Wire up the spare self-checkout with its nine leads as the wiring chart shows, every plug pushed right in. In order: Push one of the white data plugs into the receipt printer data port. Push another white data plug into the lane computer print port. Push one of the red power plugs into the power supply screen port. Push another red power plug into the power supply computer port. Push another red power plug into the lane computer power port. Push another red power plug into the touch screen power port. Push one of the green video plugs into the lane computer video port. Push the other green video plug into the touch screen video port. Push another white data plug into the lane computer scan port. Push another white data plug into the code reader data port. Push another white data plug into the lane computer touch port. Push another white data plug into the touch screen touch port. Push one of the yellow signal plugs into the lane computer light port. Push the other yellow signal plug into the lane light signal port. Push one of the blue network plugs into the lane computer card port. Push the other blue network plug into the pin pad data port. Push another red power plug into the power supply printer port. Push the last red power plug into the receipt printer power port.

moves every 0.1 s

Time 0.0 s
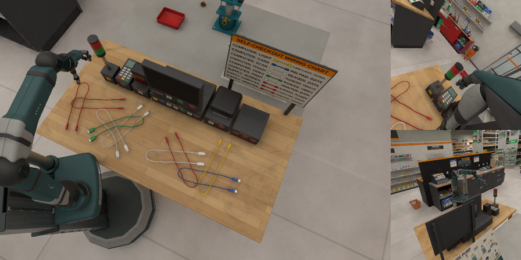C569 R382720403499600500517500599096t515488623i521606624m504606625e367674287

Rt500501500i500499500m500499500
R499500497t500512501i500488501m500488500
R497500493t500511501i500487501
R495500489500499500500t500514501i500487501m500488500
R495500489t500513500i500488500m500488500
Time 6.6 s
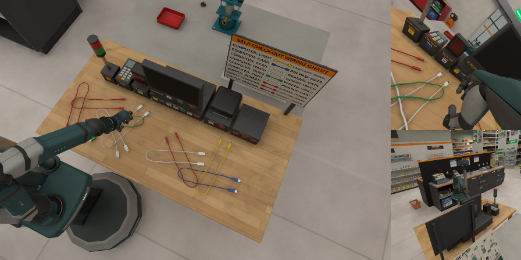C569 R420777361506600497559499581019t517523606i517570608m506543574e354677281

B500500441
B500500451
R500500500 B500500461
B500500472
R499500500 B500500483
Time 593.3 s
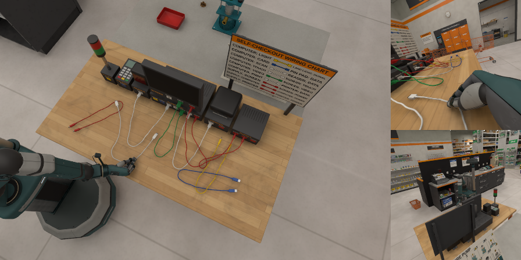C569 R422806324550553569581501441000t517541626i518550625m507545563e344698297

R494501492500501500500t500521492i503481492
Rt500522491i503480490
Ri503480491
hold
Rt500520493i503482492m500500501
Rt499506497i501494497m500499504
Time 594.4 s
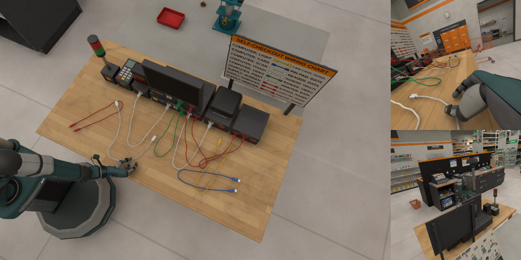C569 R421806323550553568581500441014t516526624i516568624m507543573e344698296

Rt498492499i499506500m500501502
Rt499504500i500501500m500500501
Rt500513499i501494499m500500498
R500497500t500519498i501488498m500500497
R500489500t500515498m500500497
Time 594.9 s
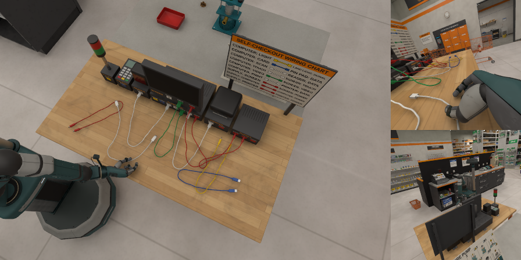C569 R421806323550553568581500441009t516531623i516566624m507543572e343697296

R503478503m500500497
R508468508500499500500t499489502i499506502m499500502
R516467517501498499500t499487503
R524474528502496498500m500500502
R529489534502496499500m500500502
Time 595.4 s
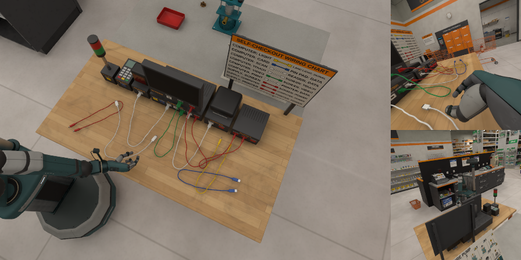C569 R427792329549551571582500443013t515527624i515567625m506543573e336691297

R530505534502496499500
R525513528502497499500i500501501
R517514521501498499500
R510510512501499499500
R504505505
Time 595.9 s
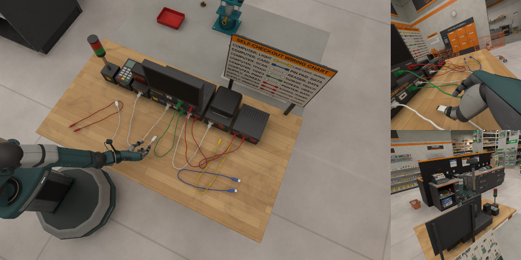C569 R438797342546549574585500448016t515525625i515569626m506543574e344700303

hold
hold
R505503506500499500500
R510507513500498500500
R515510520500497500500
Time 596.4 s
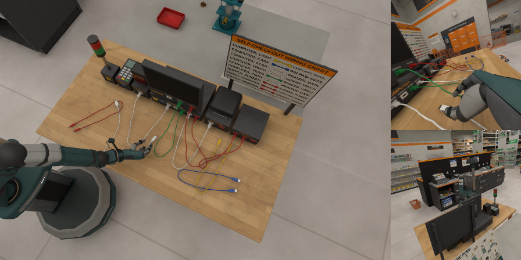C569 R441798345545548575586500449016t515525625i515569626m506543574e346702304

R516512521
R512513515500498500500
R506514508
R502513503
R500512500
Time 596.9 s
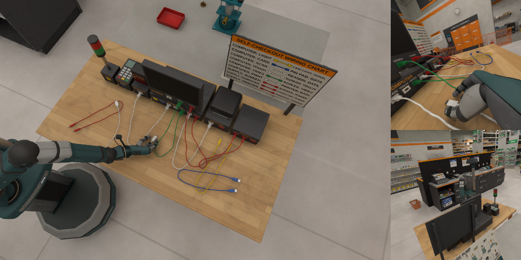C569 R446805352543549576587500451016t515525625i515569626m506543574e351709308

R500508499
hold
hold
Rt499506500i500494500
hold
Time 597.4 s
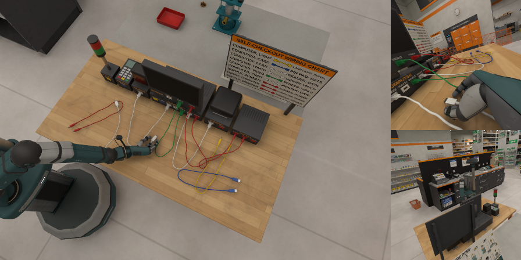C569 R446806352543548576587500451013t516527625i516567626m506543574e351711308

Rt499506500i500493500
Rt499506499i500492499
Rt499505499i500492499
Rt498505500i500493500
Rt499503499i500495499
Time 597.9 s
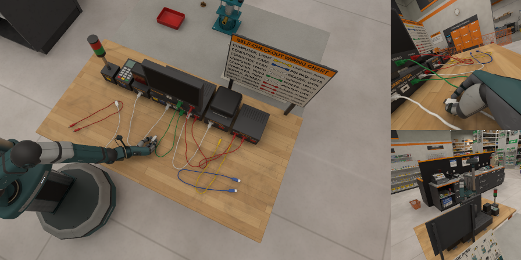C569 R446806352543548576587500451004t516532625i516560627m506543574e351711308

Rt499510497i501489496m500500498
Rt500518494i502481493m500500497
Rt500519494i503481493
Rm500500497
Rm500500497
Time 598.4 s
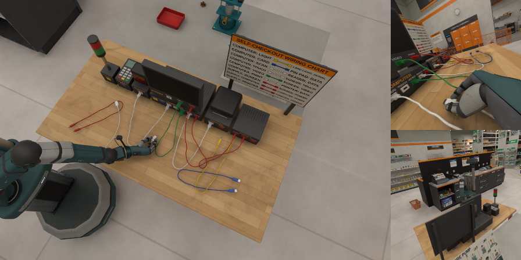C569 R446806352543548576587500451002t517533625i517559626m506543571e351711308

Rm500500497
hold
Rm500500497
hold
R500498500
R499490500m500500497
R503479504t500515495i501484494
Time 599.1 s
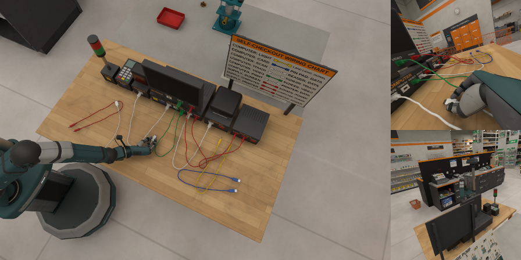C569 R446805352543549576587501451002t515534624i517559626m506544566e351709308

R510468511499499500500t501510497i501488496m500500497
R518464519499498500500t501509498i500490497m500501498
R524463525499497500500
R527469523498498501500i501489497m500501500
R528477516498499501500
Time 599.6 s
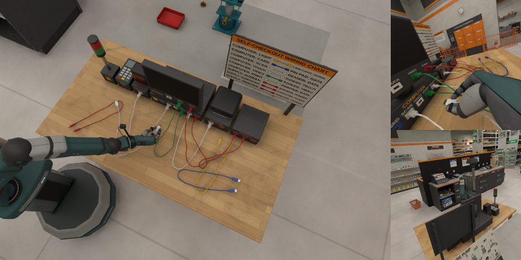C569 R455788362539550577589500454004t514533625i516559626m506545563e347706309

R526493516498499501500t501512497i502487496
R523510524499497500500t502514496i503486495
R519519531500497500500t502516495i503484494
R515520529500497500500t502517494i503483493
R512515524500497500500t502519494i502481493
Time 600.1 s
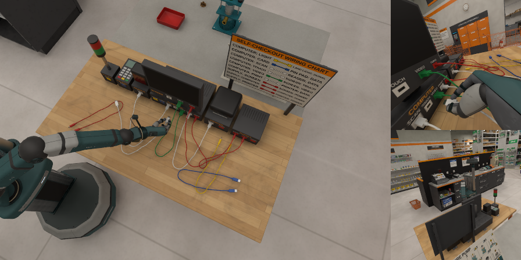C569 R466792374535552578591501458003t514533625i517558626m506545563e354718314

R511513522m500500499
R511512521501498500500t503516495i503484494
R509510518t503515496i503485495
R506506512500499499500t502510498i502490497
hold
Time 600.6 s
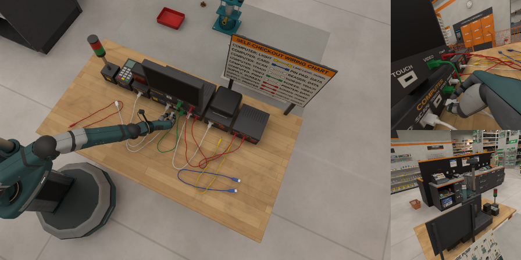C569 R471797384533552579592501461004t514533625i517558626m506545562e357729319

Ri501489497m500500501
Rt502511497
hold
hold
R501499503502501502500
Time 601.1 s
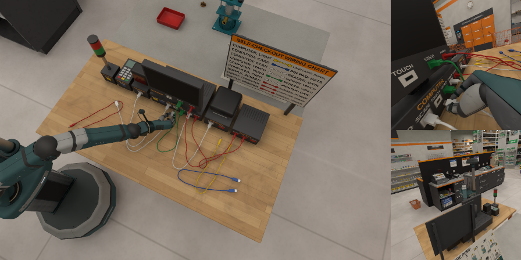C569 R471798384533552579592500461004t514533625i516559627m506545563e357730319

R502498505504502503500
R502498507505502504500
R502498506505502503500
R502498505504501502500
R502499503
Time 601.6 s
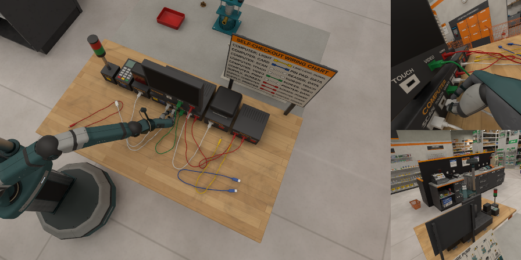C569 R472797387533547582591508459004t514533625i516559627m506545563e358732320

R501500502500500500500
R501501501
R501501501
R501502501
R501501501
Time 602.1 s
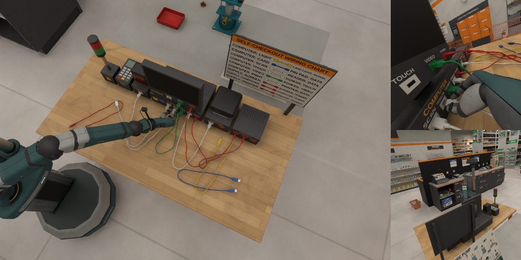C569 R473797388533547582591508459004t514533625i516559627m506545563e358733320

R502501501
R502501501
hold
Rt502513496i502487495
R501500500t502515496i502485495
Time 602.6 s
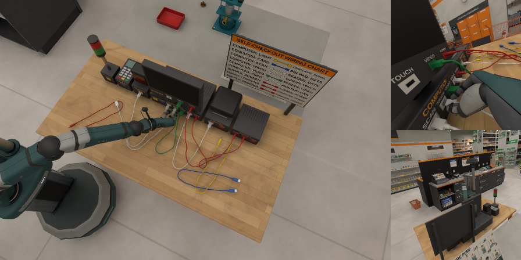C569 R473797388533547582591508459004t514533625i516558627m506545563e358734320

Rt502516495i502484494
R500500501t503518495i502482494
R498500502t503516495i502484494m500500499
Rt503515496i502486495
R500500502500500500500t504516495i503484494
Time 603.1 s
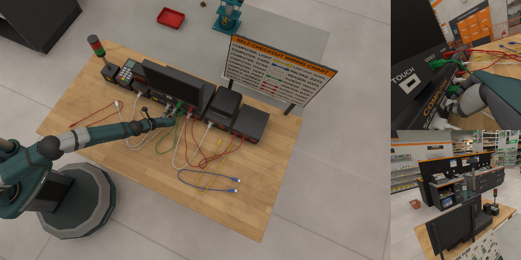C569 R473797389533547582591508459003t513533625i516558626m506545563e358734321

Rt503518495i503482494
R501501502t504519494i504481493
Rt504520493i504480492
Ri503480492
hold
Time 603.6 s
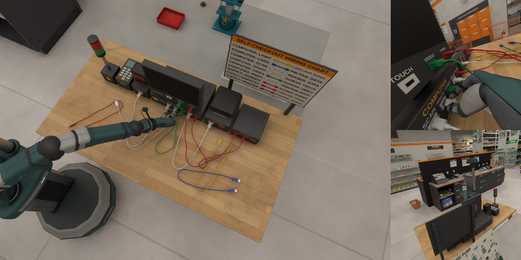C569 R473798388533547582591508459002t513534625i521557627m506545562e358735321

R500499503
hold
Rt503512496i500489495
R500500500
Rt502490502i498508502m500499509
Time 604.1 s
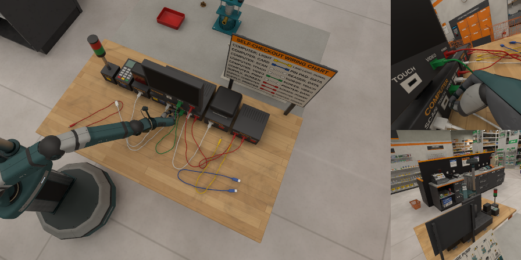C569 R473797389532547582591508459000t513541623i517550624m506545562e358735321

Rt502487501i498516501
hold
hold
Rm500500502
Rm500500502
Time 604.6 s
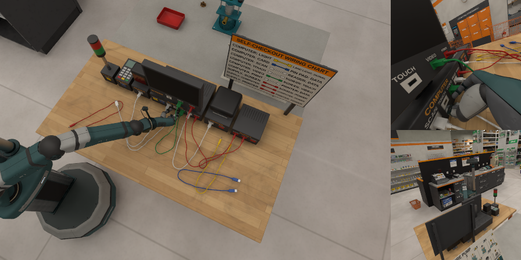C569 R473798389532547582591508459010t515528624i515564625m506544572e358735321

Ri499503501m500500502
Rm500500502
Ri499504501
Ri500503501
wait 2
R496498495t500501500i500497499
R492495489500501500500t501506499i501493498m500500498
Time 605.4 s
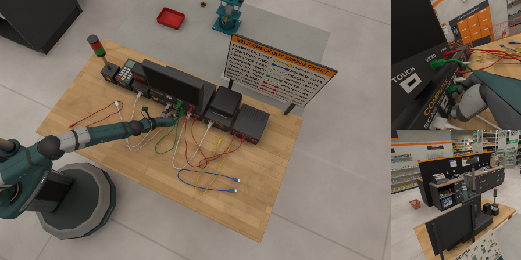C569 R473797388533547582591508459011t515528624i515565626m506544574e358734320

R488492484t501511498i502488497m500500497
R485492482500501500500t501512497i502488496m500500497
R483494480500502500500t499498501i499502501m500500501
R480495477t499493502i498509502
R475497474500502501500i498510503
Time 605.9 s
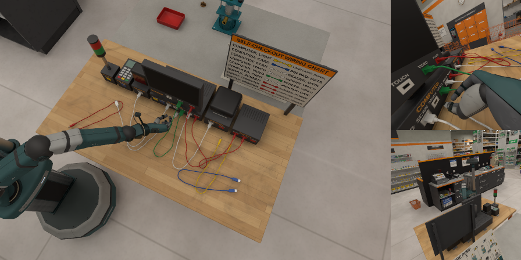C569 R465794378535547581590508456002t515534623i516559624m507544573e354720316

R472499472500502501500m500500501
R470500471500502500500
R470500471500502500500
R471500472500502500500
R473500474500502501500
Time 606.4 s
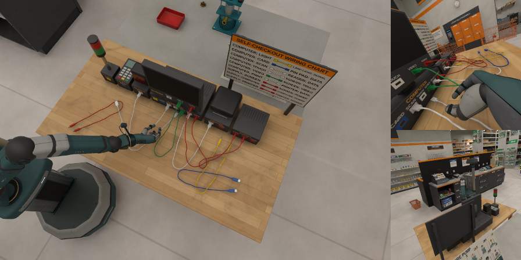C569 R450794363538547580588508453008t515530624i515563625m507544574e347706310

R478500479500502501500
R485500485
R492500493
hold
hold
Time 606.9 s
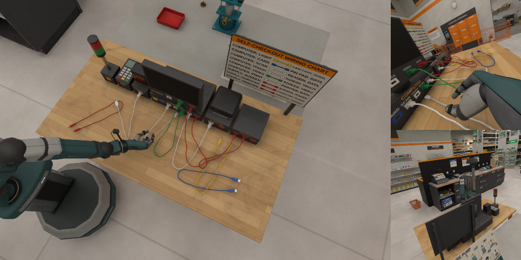C569 R444794356540547579587509451008t515530624i515563625m507544574e344702307

hold
hold
R501507501499499498500
R502515501497498496500
R503520502497498496500
R503520502497498496500
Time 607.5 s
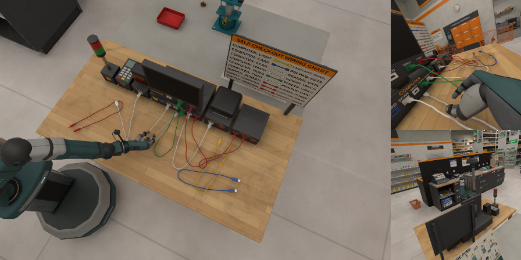C569 R444799357540548578588504452008t515530624i515563625m507544574e347705308

R501518501
R500516500499499498500
R500513500
R500511500
R500507499
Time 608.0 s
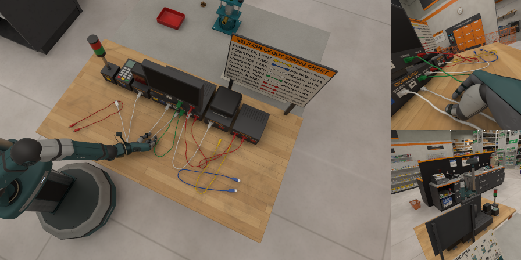C569 R445806357541548578589500454008t516530624i515563625m507544574e351711310

R500505499
hold
Rt498500500
Rt498505500i500496500
R500503500
R500501500t498505500
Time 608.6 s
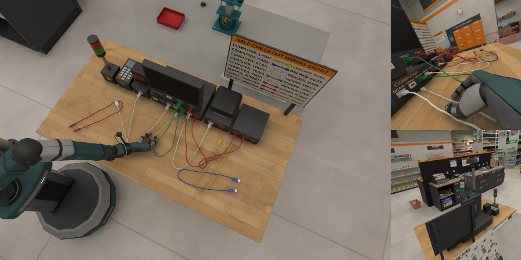C569 R445806357541548578589499454005t517532625i516561626m507544574e351712310

Rt498505500i500494500
Rt498505500
Rt498505500i500495500
Rt499506500i501494500
Rt499506499i501494499
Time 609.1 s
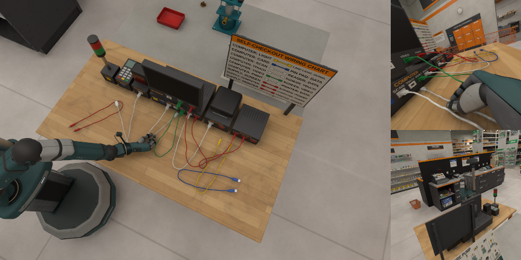C569 R445806357541548578589500454000t517538625i516555626m507544574e351711310

R499501498t498507499i501494499
R496501493500501501500t498507499i501494498
R492500486499502501500
R488500478i500497499
R485501473499503500500t499508497i501492498m500500499
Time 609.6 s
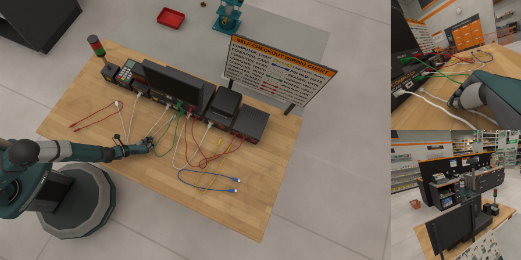C569 R442806352542549576588500452000t517542625i517552626m507544574e350709308

R484501470499504501500t499514493i502485494m500500497
R483501470499504501500t500519491i504479491
R483500470499504501500t500521492i504480491m500500497
R483500471499504501500t500523492i504481491m500500497
R483500471498504501500m500500497
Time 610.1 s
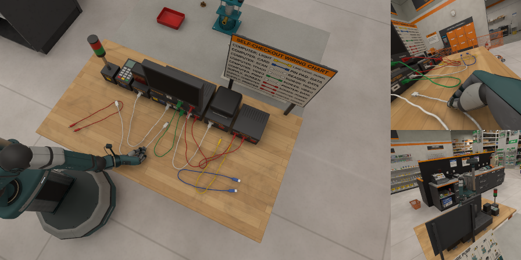C569 R434806337546550573584500446000t517542625i517551625m507544570e347703302

R483501470498504501500m500500497
R484501470499504501500m500500497
R484501471499504501500m500500497
R486501475499504501500m500500497
R489501480499503501500m500500497
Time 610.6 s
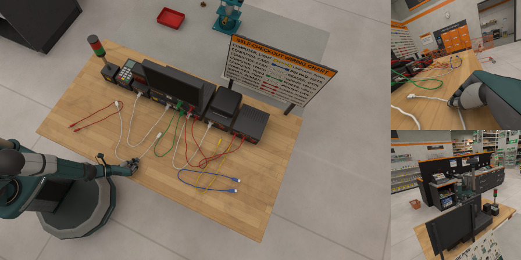C569 R426806323551553568580500441000t517543625i517552626m507544565e345699296

R494501488
Rm500501498
hold
hold
R504501496500501500500
R509501493500502500500
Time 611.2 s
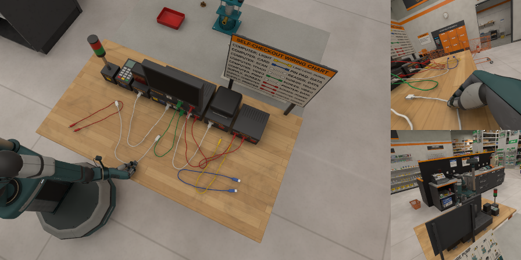C569 R425806320552553567579500439000t517543625i517551626m507545563e344698295

R512501492
R512501493500502500500
R507501495
hold
R501501499
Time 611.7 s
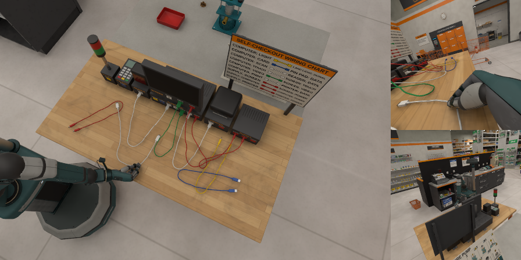C569 R429806317553553566578500437000t517542625i517551626m507545563e346699294

hold
R501500500i504479491
R502494501t500515494i503485494m500499503
R504489505500499500500t499504498i501496498m500499506
R509489515501498500500t499496499i499503500m500497509
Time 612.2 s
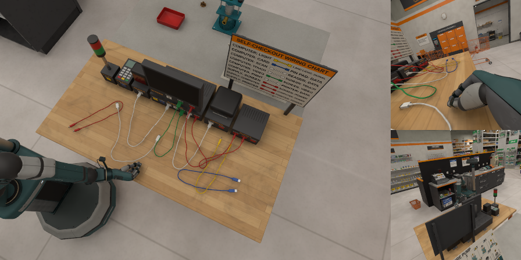C569 R430803319553553566578500438000t517542625i518552626m507544567e344698294

R515493526501496499500t498495499i497504499m500499508
R520498534501495499500i499503500m500500506
R521500538502495499500t499498500i499502500
R521500538502495499500
R520500536502495499500
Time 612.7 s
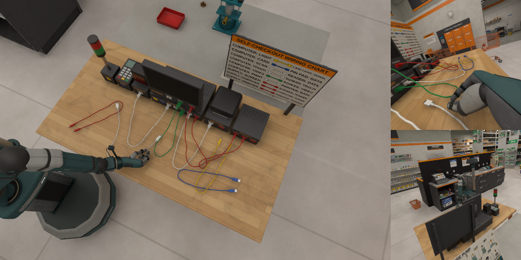C569 R440802337548550572583500445000t515538624i516556626m507543574e347702300

R516502528501496499500
R511505519501498499500
R506509511501499499500
R502511505
R500508502
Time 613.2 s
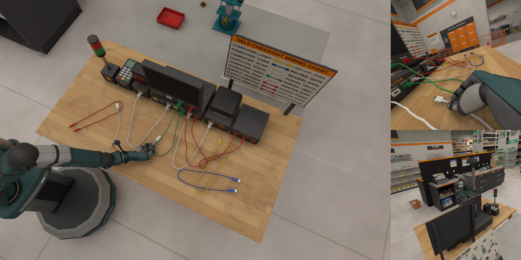C569 R444806344546548575585500448000t516538624i516556626m507543574e351708305

R500503500500500500500
hold
hold
Rt498486500i499511500
Rt498477499i499517500
Rt498475498i499519499
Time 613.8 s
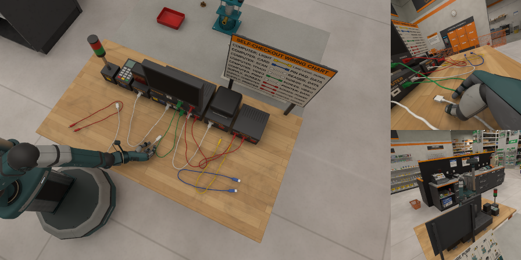C569 R444806344546548575585500448015t516525624i516566625m507543574e351709305

Rt498480498i499516499
Ri500511499
Rt499495500i500504500
Rt500508501i500493500m500500499
Rt501516500i501485499m500500497
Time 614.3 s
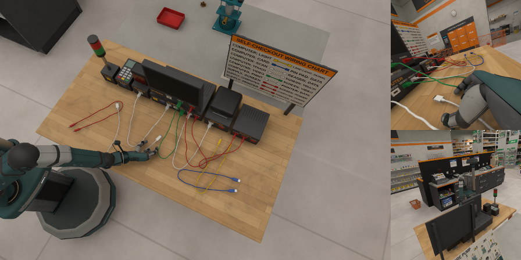C569 R444806344546548575585500448030t516514623i515575625m507543574e351709305

Rt500518499i501484498
Rm500500497
Rt500509499i501493499m500500497
Rt499492502i499511502m500500502
Rt498489503m500500502
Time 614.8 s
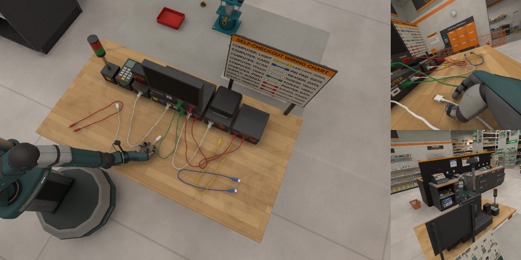C569 R444807344546548575585500448013t517527623i516566624m507543571e351709305

Rt498489502m499501503
Rt498493501m499500502
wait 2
Rt497497500i499501501
Rt497498500
hold
Rt497500499
hold
Rt497501499
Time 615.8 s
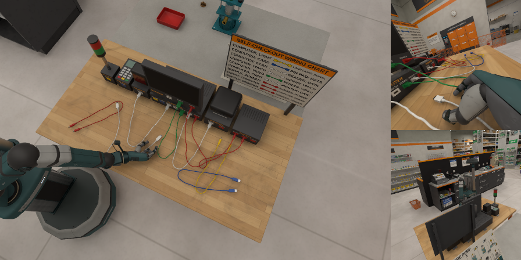C569 R444806344546548575585500448025t515518624i515573626m506543574e351709305

hold
Rt497502500
R502501502t499505500i499496499
R507500505t500505500i500496499
R511500508500499500500t500505500
R513499510t500502500i500497500
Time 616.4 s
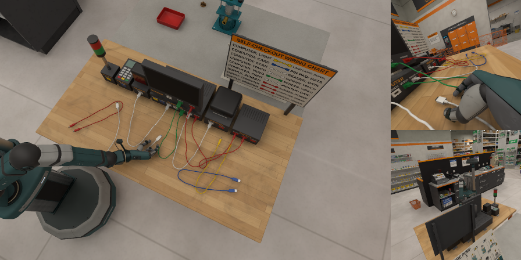C569 R447806347545548575586500448019t516523624i515570625m506543574e352710305

R512499511500499500500t500506499i501492499m500501498
R510499512500498500500t500511498i501487498m501500497
R507501511t501512497i502487497m501500497
R505502509t500497501i499505501m500500502
R503503505500499500500i499510502m500500502
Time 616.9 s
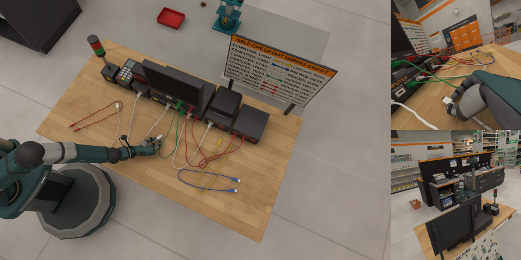C569 R451807352544548576587500450007t516530623i516562624m506543572e353713308

R501502502t499490502i498512502
Rt498493501m500500502
Rt498495501i499505501
Ri499504501
Ri499504501
Rt498507500i499496500
hold
